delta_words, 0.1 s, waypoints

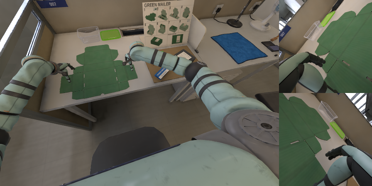R -47 493 476, 0 100 1, -43 -1 90, 81, tips 13 -10 103, 18 89 104, 3 90 105. L -410 493 374, 0 100 1, 10 1 -100, 81, tips 13 10 103, 18 -89 104, 3 -90 105. Base. Head -16 53. Camera 553, 4 89 46, 100 -5 0

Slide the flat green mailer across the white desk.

R left 1 away 1t500500500i500500500 L up 1 tipaway 0t500500500 B500500500 E501499
